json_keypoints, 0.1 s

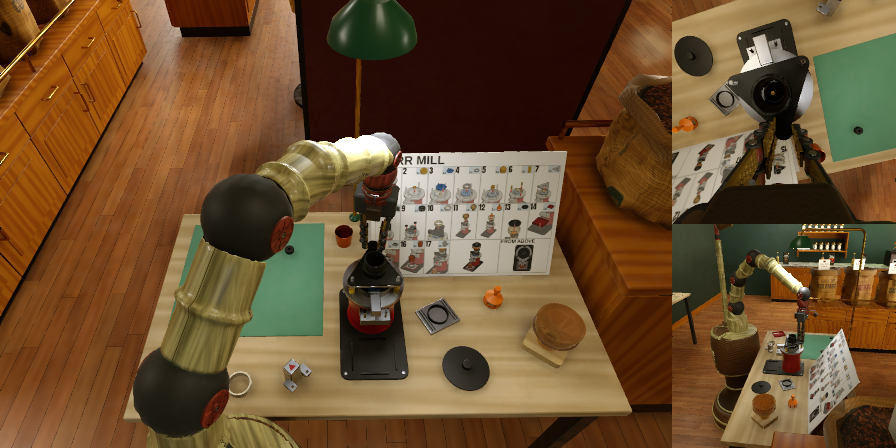R 345 -519 237, 0 0 -100, 65 76 0, 25. Base. Camera -230 -119 1084, 59 -31 -75, -47 -88 -1
{"arm": {"points": [345.0, -519.0, 357.4, 330.7, -536.4, 237.4, 360.1, -502.0, 237.4]}, "base": [0.0, 0.0, 0.000]}

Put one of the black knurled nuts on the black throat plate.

{"arm": {"points": [346.8, -518.9, 356.5, 327.2, -542.4, 236.5, 367.8, -497.4, 236.4]}}
